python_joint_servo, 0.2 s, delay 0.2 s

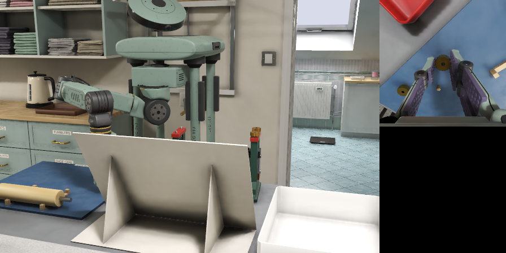R joints 47 108 -87 102 -72 89 4, 720 46 906, 0 0 -100, 77 -64 0, 25. Torso joints 619. Base. Camera 1814 730 1358, -92 -33 -22, -34 94 -1
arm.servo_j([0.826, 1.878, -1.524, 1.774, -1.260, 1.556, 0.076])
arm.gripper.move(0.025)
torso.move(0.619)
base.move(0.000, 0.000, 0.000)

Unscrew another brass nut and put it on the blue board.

arm.servo_j([0.827, 1.859, -1.547, 1.786, -1.282, 1.533, 0.082])
arm.gripper.move(0.021)
